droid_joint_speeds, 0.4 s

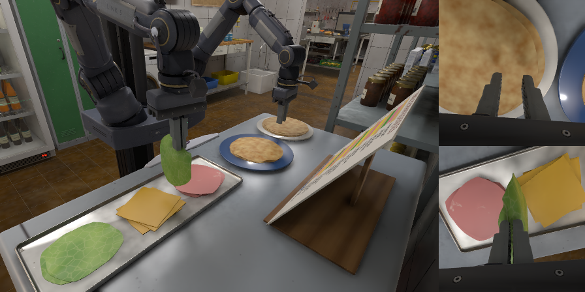R joints 6 33 9 74 -26 75 19, 543 -271 146, 0 0 -100, -18 -98 0, 3. L joints -5 38 -6 86 -19 58 16, 530 227 59, 0 0 -100, 11 -99 0, 23. Torso joints 524. Base. Camera 920 -577 402, -57 67 -48, 75 67 4

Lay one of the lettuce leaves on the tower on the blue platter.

[-0.42, 0.15, 0.06, 0.05, -0.04, -0.04, 0.35, 0.95, 0.07, -0.01, -0.01, 0.01, 0.00, -0.03, -0.07, 0.79, 0.000, 0.000, 0.000, 0.000]
